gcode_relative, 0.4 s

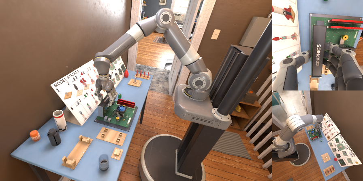R 602 132 107, -5 -1 -100, -100 0 5, 30, tips 0 -28 175, 30 25 178, 0 25 178, -30 25 178. Base. Camera 283 764 672, 16 -82 -55, -96 -26 11

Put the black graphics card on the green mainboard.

G91 G1 X0.3 Y0.7 Z-1.6 A0.0 B0.0 C0.0 S35.5
M100 (thumb) 0.0 -29.2 10.5
M100 (index) 0.0 17.6 4.6
M100 (middle) 0.0 17.6 4.4
M100 (ring) 0.0 18.5 4.9
